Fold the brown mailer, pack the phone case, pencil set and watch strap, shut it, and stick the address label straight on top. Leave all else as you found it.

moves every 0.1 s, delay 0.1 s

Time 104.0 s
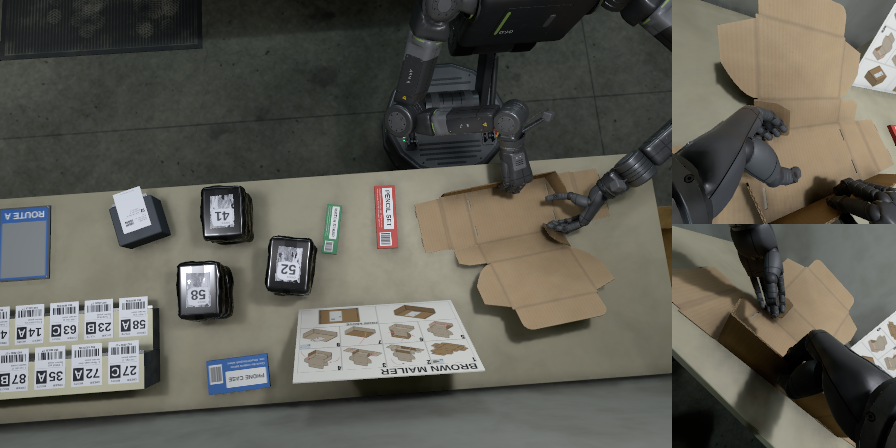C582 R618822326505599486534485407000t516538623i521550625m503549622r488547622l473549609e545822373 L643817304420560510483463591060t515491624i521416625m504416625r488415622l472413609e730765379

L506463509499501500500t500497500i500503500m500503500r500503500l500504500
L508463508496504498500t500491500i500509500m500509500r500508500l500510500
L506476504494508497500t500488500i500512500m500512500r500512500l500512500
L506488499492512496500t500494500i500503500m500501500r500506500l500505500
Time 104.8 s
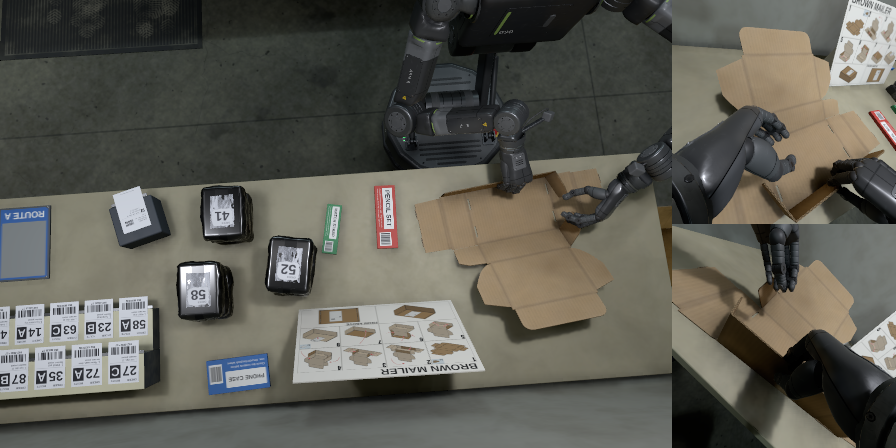C582 R618822326505599486534485407000t516538623i521550625m503549622r488547622l473549609e545823373 L648804306428567515501478598029t516472623i521430624m504427625r488427622l472426609e734761383

L505500497489514495500t500501501i500501500m500501500
L505499497489514495500t500495500i500504500m500503500
L504499496489514495500t499509502i500496501m500500501
L504500497489514495500
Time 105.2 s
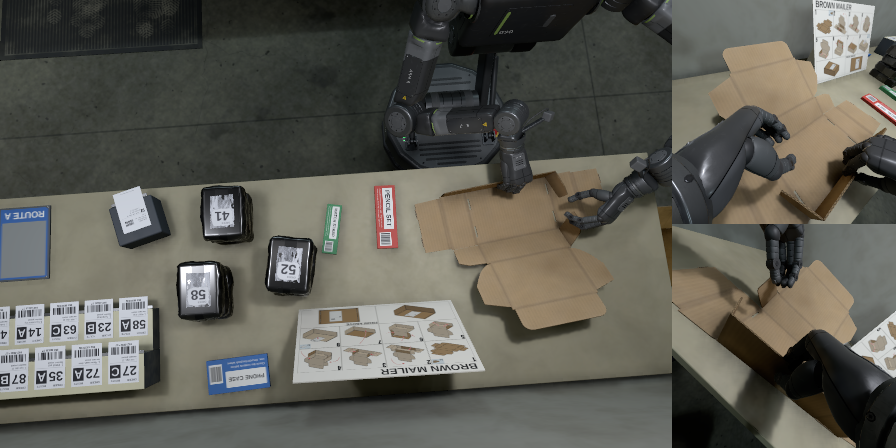C582 R618822326505599486534485407000t516538623i521550625m503549622r488547621l473549609e545822373 L651804305438576518522495597026t515472624i521432625m504429625r488428622l472426609e733764383

L505500497488515495500
L505499497488515495500t500502500
L504499497489514495500
L504499497489514495500
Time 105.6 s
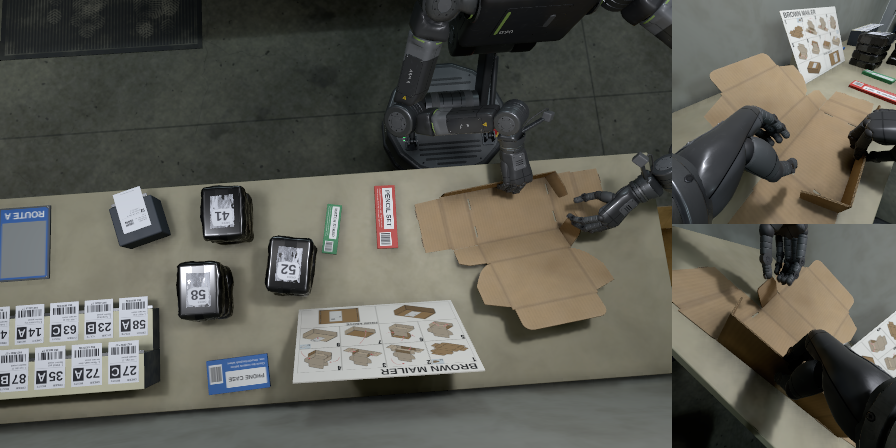C582 R618822326505599486534485407000t516538623i520550625m503549622r488547621l473549609e545822373 L653804304446583517540508591034t515478624i521429625m504429625r488428622l472426609e733767382

L505500497489514495500
L505499497489514495500
L505500498489514495500e497502497
L504500498489515495500e497501497
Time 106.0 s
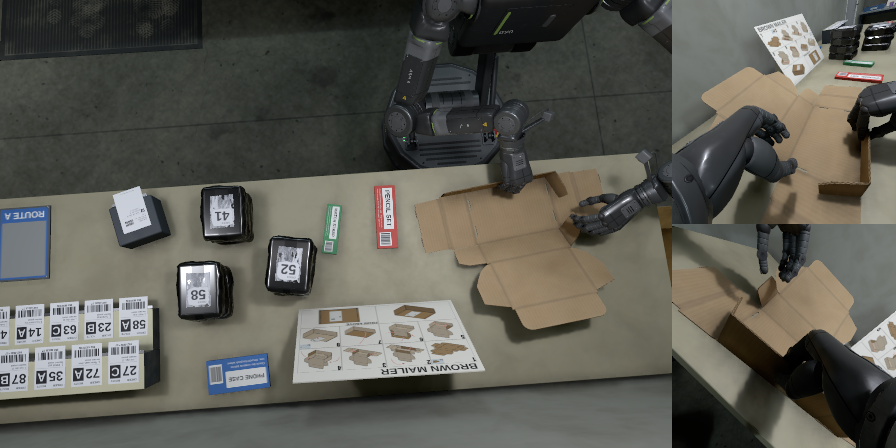C582 R618822326505599486534485407000t516538623i520550625m503549622r488547621l473549609e545822373 L656804303456589513559517579034t515478624i521429625m504429625r488428622l472426609e731769381

L505499497488515495500
L505499497489514495500
L505500498489514495500
L504500498489514495500
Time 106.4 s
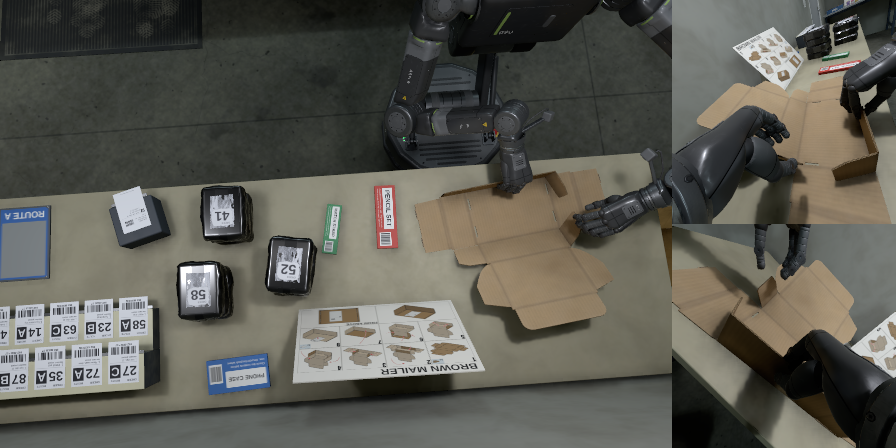C582 R618822326505599486534485407000t516538623i520550625m503549622r488547621l473549609e545823373 L659805301465593506575524561034t515478624i521429625m504429625r488428622l472426609e730770379

L505500498489514495500
L505500498489514495500
L505500498489515495500
L505500498489515495500
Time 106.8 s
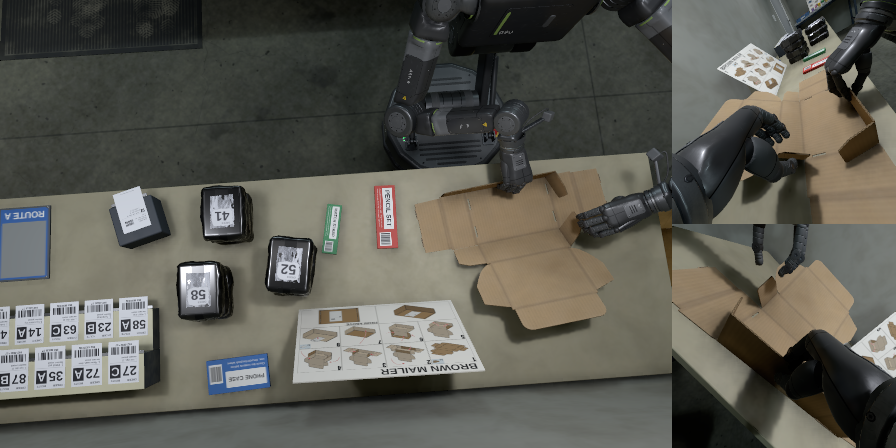C582 R618822326505599486534485407000t516538623i520550625m503549622r488547621l473549609e545823373 L661805300473596498588526540034t515478624i521429625m504429625r488428622l472426609e728772378

L505499498489513496500
L503500499493508497500
hold
L499499500
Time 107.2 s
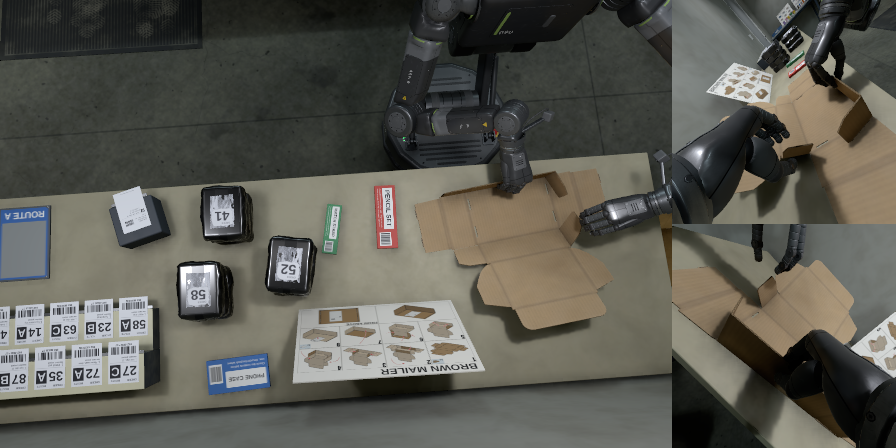C582 R618822326505599486534485407000t516538623i520550625m503549622r488547621l473549609e545823373 L664805299477597488595525520034t515478624i521429625m504429625r488428622l472426609e727772377

hold
hold
hold
R501504503501503500500 L497500497500502500500
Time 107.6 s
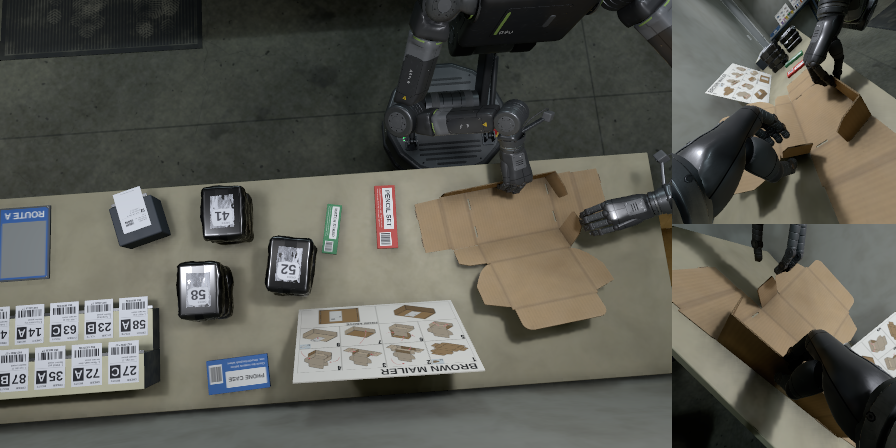C582 R618822326505599486534485407000t516538623i520550625m503549622r488547621l473549609e545823373 L664805299477597488595524520034t515478624i521429625m504429625r488428622l472426609e727772377

R503501505501505500500 L495501495500504500500
R504499507501505500500e506498496 L493502494500505500500
R503498507500505500500e502495494 L494501495500505500500
R501502504e498495495 L494500496500505500500
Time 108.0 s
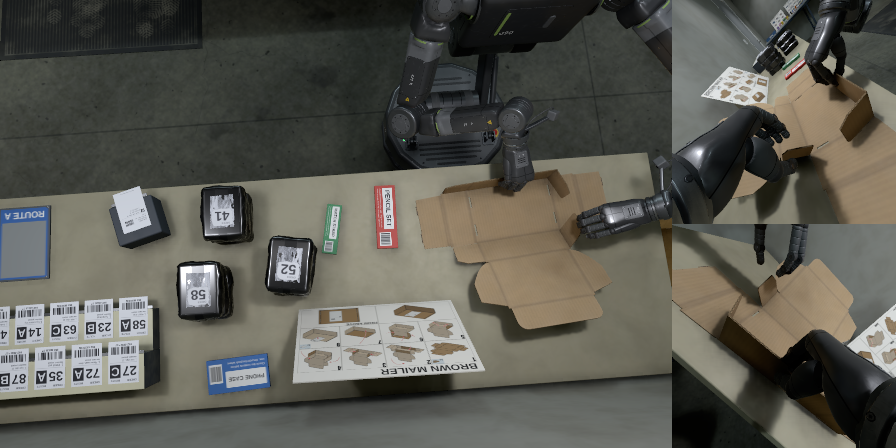C582 R620821328504599487529486405000t516538623i520550625m503549622r488547622l473549609e547822373 L662806297477597490596525514034t515478624i521429625m504429625r488428622l472426609e724773374

R500506502e495496498 L494500496500504500500
R499506501
L497500499
hold
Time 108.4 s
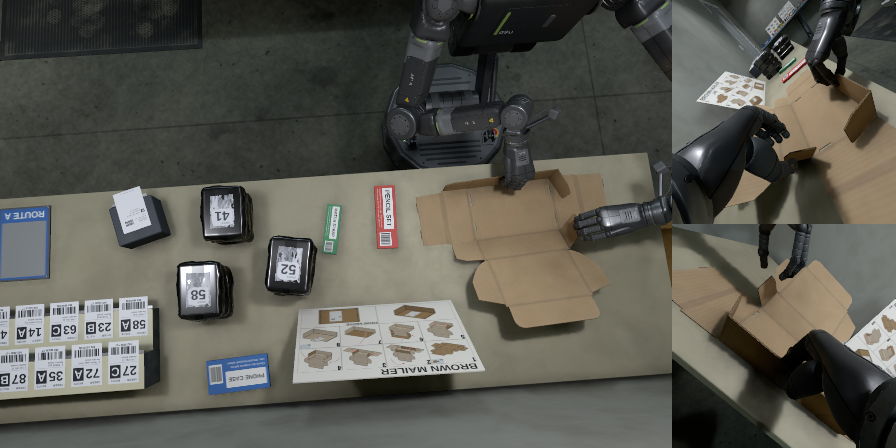C582 R620822328504599485527485405000t516538623i520550625m503549622r488546621l473549609e546821371 L660806296476597491596525510034t515478624i521429625m504429625r488428622l472426609e720773371

hold
L499513501501501499500t500497500i500503500m500503500r500503500l500503500
L498526502501503498500t501494499m500502499r500507500l500506500e496506498
L494530501502505497500t502480495i500510497m500505498l500506500
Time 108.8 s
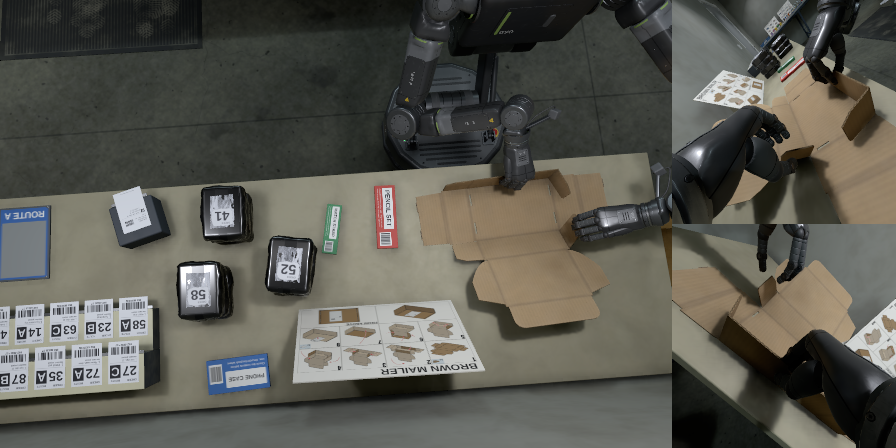C582 R620822328504599485527485405000t516538623i520550625m503549622r488546621l473549609e546821371 L660810296477597492597524509031t515476624i521431625m504431625r488430622l472428609e720773370

L492524499502506497500t500497500i500504500m500504500
L493514499502504497500t499501502i500502501r500506500l500505500
L496504500501502497500t499504502i500500501m500503501r500506500l500505500
L497498500500500497500t500499501i500504500m500504500r500506500l500505500
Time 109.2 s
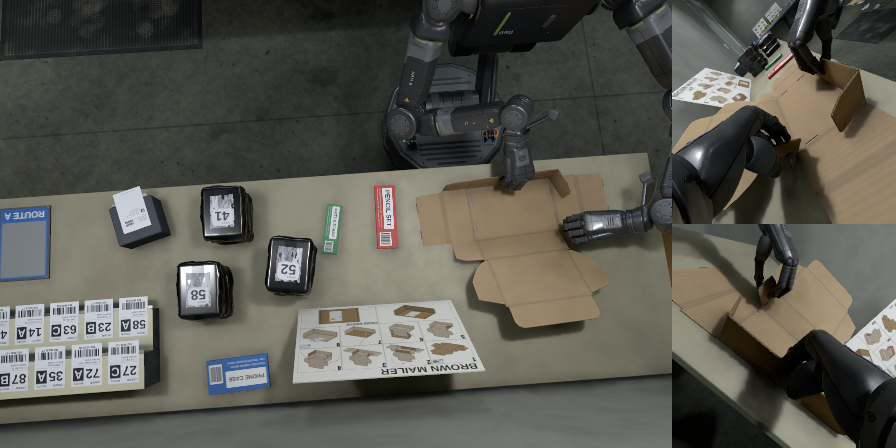C582 R620822328504599486527485405000t516538623i520550625m503549622r488546621l473549609e546821371 L658819296480598496598520504020t515470624i521436625m504435625r488437622l472435609e715776367

L497499501t500496500i500505500m500504500r500506500l500505500
L497499501500500498500t500496500i500504500m500504500r500506500l500505500
L497499501500500497500t500495500i500505500m500504500r500506499l500505500
L497498501t500496500i500505500m500505500r500505499l500505500
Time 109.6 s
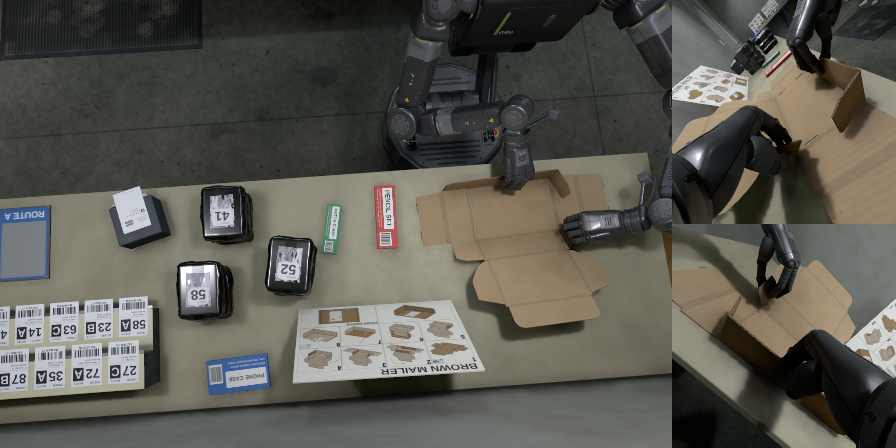C582 R620822328504599486527485405000t516538623i520550625m503549622r488546621l473549609e546821371 L657819296484599497599517503011t515466624i521441625m504440625r488445622l472441609e714775367

L497498501500500498500t500496500i500505500m500505500r500503500l500505500
L497499501500500498500t500501500i500505500m500505500r500500499
L497499501500500497500i500505500m500505500r500500499
L497499501t500493498i500503499m500501499r500501499l500502500
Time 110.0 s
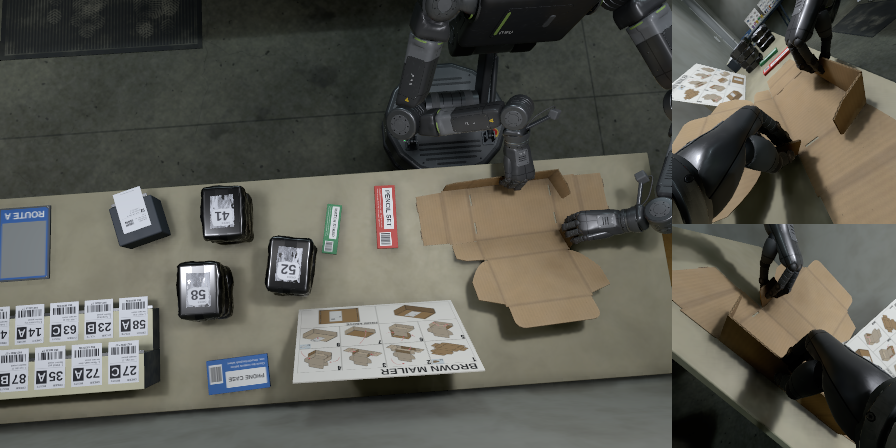C582 R620822328504599486527485405000t516538623i520550625m503549622r488546621l473549609e546821371 L656819296487599497599513503003t515465625i521447626m504446625r487447621l472447609e714774366

L497498501499500498500t502475491i499511495m500504497r500502499l501500500
Lt505461480i498518490m500508495r501504499l500502500
L499499500500500499500t506458475i498524487m501511494r501505498
Lt506460476i497525486m501512494r501506497l501503499
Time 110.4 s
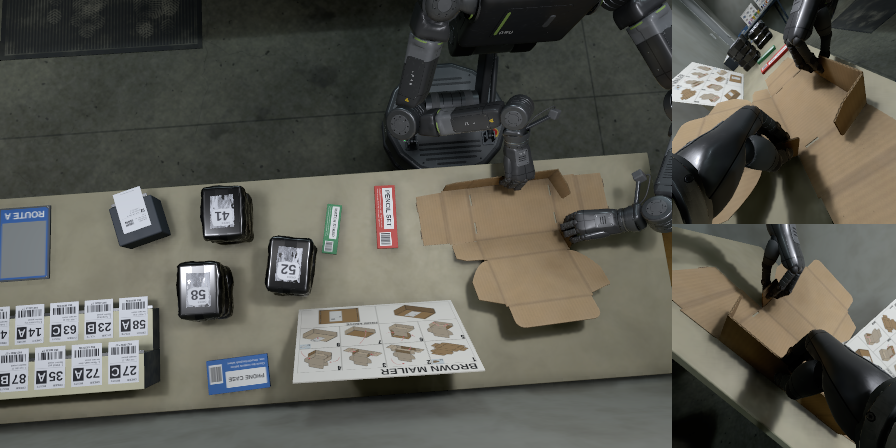C582 R620822328504599486527485405000t516538623i520550625m503549622r488546621l473549609e546821371 L655819296489599496599511503000t515460624i521448625m504447624r488447621l472448609e714774366

Rt504536479i498476487m502492496r501493496
hold
Lr501505498
L500500503496499499500
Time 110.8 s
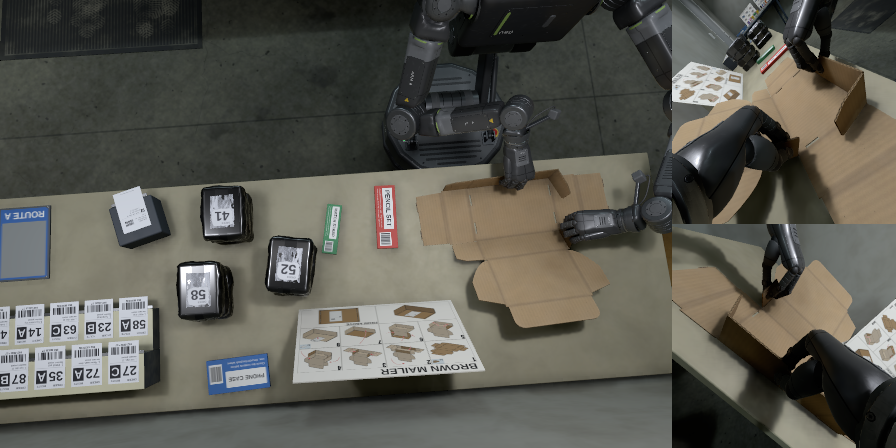C582 R620822328504599486527485405000t516538623i521550625m507549622r487546621l473549609e546821371 L655819296490599496599511503000t515459624i521448625m505448624r488448621l473449609e713773366

L499501508488498498500
L498503512483497496500
L498504513481496496500
L498506513480496497500
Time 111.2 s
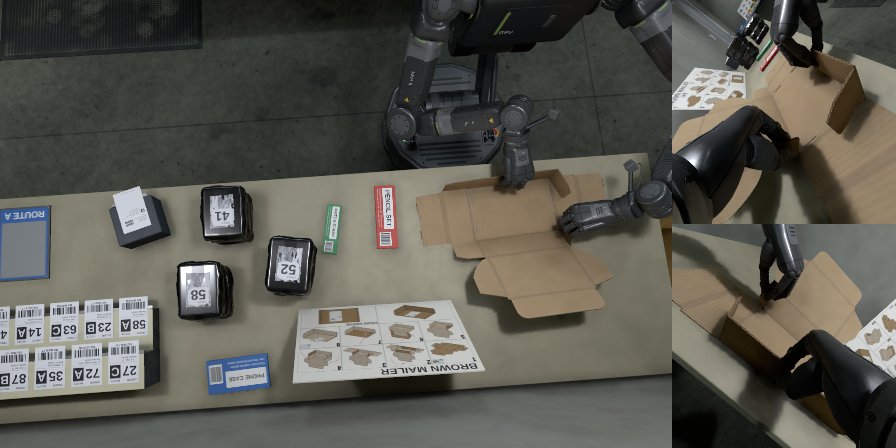C582 R620822328504599486527485405000t516538623i521550625m507549622r487546621l473549609e546821371 L654819298494598479600507504000t515459624i521448625m505448624r488448621l472449609e720774371

L498507513480497497500e523499522
L498508513481497497500
L499509511481497499500
Rt504537479m498491495 L499511511481497500500
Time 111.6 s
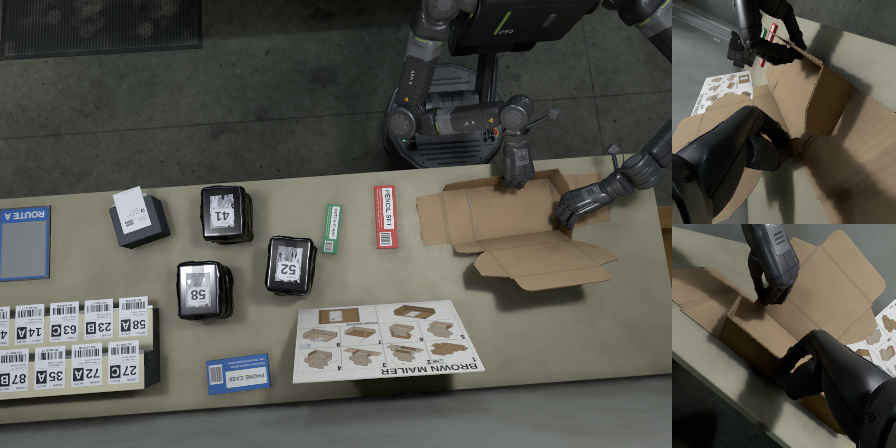C582 R620822328504599486527485405000t516538623i521550625m507549622r487546621l473549609e546820371 L654821302500587451600503507000t515460624i521448625m505448624r488448621l472448609e729774380

L499512510481498500500r501506497l503503499
L498512509483497500500
L497511506488496499500
L496510503493495498500
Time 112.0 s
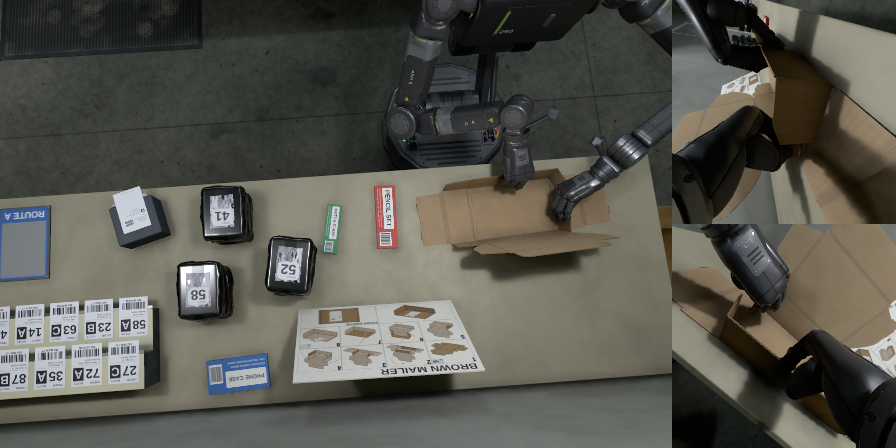C582 R620822329504599485527485405000t516538623i521550625m506548622r487546621l473549609e546821371 L653824305503571430600504509000t515460624i521449625m505448624r488447621l473447609e734778387

L496509501497493498500
L495510499499492497500
L495510498499492497500
L495511498499493497500
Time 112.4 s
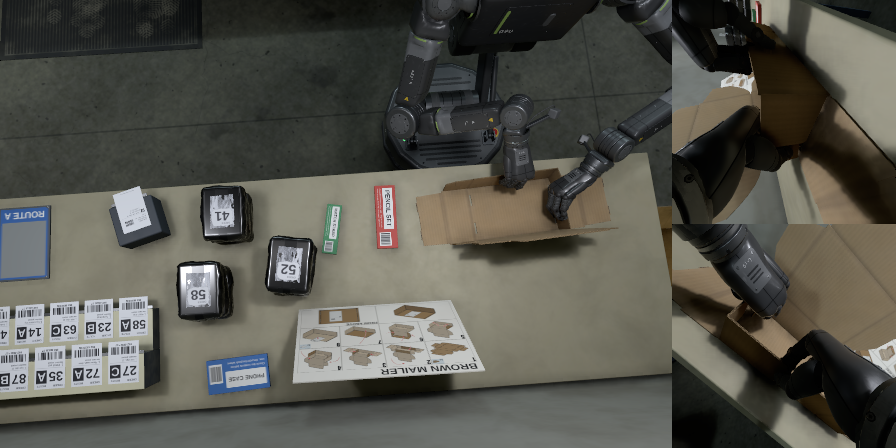C582 R620822329504599485527485405000t516538623i521550625m505548622r487546621l473549609e546821371 L651825305512566426599500517000t515460624i521448625m505448624r488448620l474448609e732785388

L496511497499492497500t507460476r500504498l500501499
L496511496500492497500
Rr502493496 L496512496500492497500
L498511496500494497500
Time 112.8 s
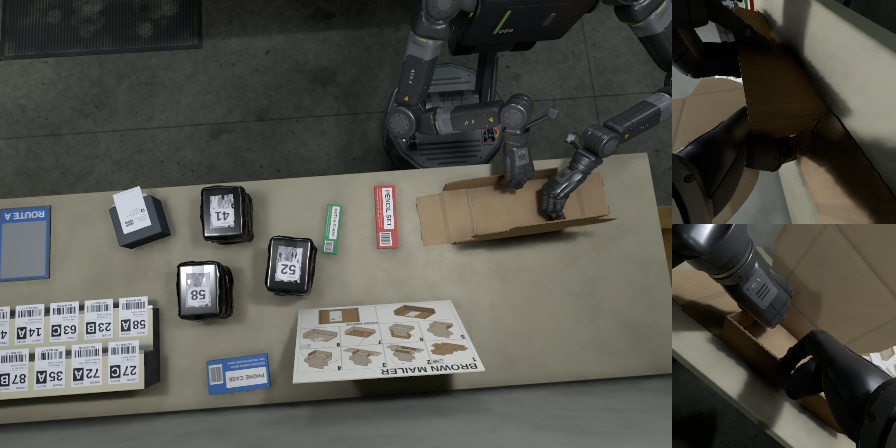C582 R620822329504599485527485405000t516538623i521550625m505548622r487546621l473549609e546821371 L649826305522563426596497526000t516459624i521448625m505449624r488450620l474450608e728791387

L500510496t506461476m500509495r501502500l499499500
hold
Lt506460474i498523487
hold
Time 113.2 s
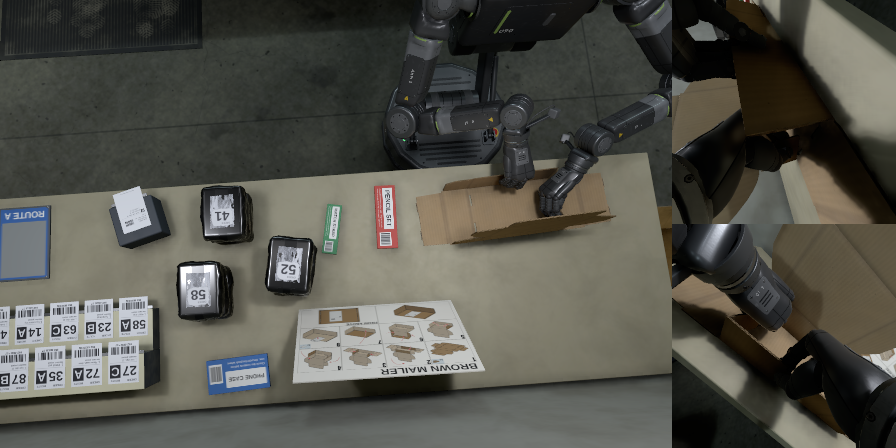C582 R620822329504599485527485405000t516538623i521550625m505548622r487546621l473549609e546821371 L648826305526562426595496530000t516459623i521447625m506449624r488450620l473449608e726794386

Rt501520492i499488495m500496498r502496498
Rt499500500i500499500m500499500r500499500 Lt506461476i498525487r500503499
Rt500499500i500501500m500501500r500501500l500501500
Rt500499500i500502500m500502500r499502500l500502500
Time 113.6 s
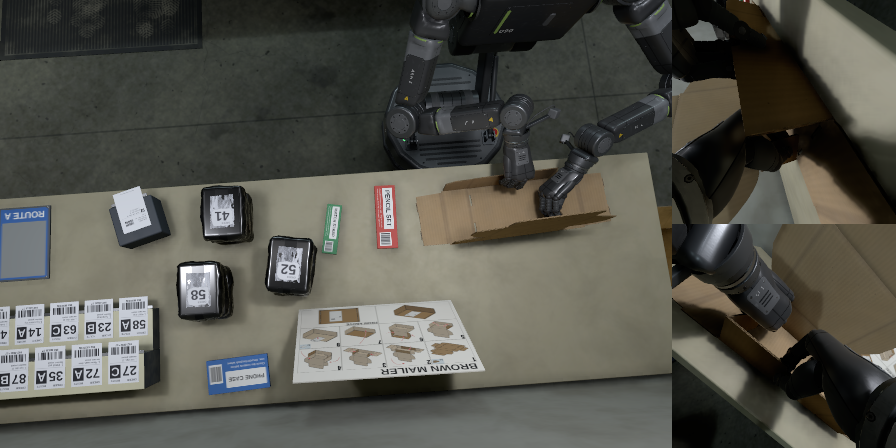C582 R620822329504599485527485405000t516536623i521551626m506549623r487546621l473549609e546821371 L648826305526562426595496530000t516458623i521446626m506448624r488449620l473449608e726794385

Rt500499500m500502500r500503500l500503500
Rt500498500i500502500m500503500r500503500l500504500
Rt500492500i500516500m500511501r500513500l500511500
Rt499488501i500518499m499518502r500517501l499516500
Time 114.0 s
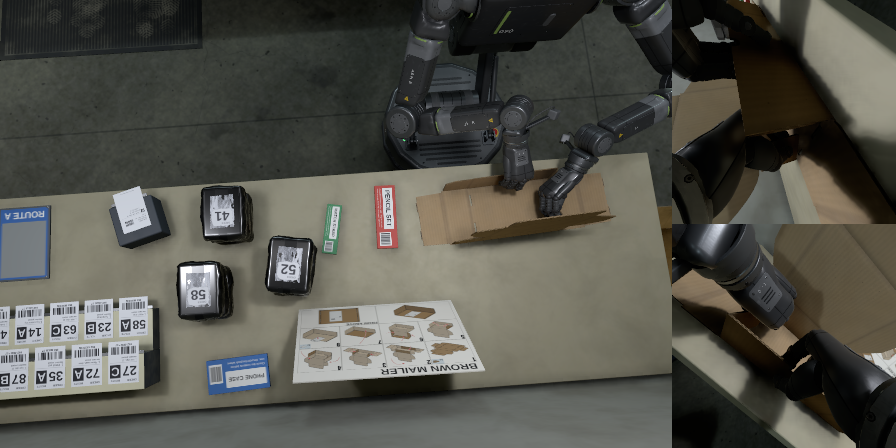C582 R620823329504599486527486405005t516534623i521554626m506553623r487550621l473553609e546821372 L648826305526562426595496530000t516458623i521446626m506448624r488449620l473449608e726794386

Rt499492501i499514499m499514502r500513500l500516500 L501509497
R499500498i500504500r501510500l500511500
hold
Rm499501500
